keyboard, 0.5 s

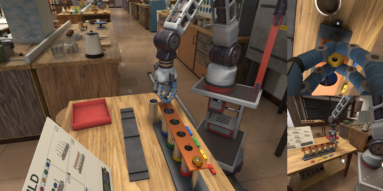R 86 418 725, 1 100 0, 89 -1 46, 0, tips 20 -4 145, 18 6 145, -18 6 146, -18 -7 146. Base. Camera 572, -1 48 88, 100 2 0

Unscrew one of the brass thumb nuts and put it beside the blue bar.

> d14 r20 w6
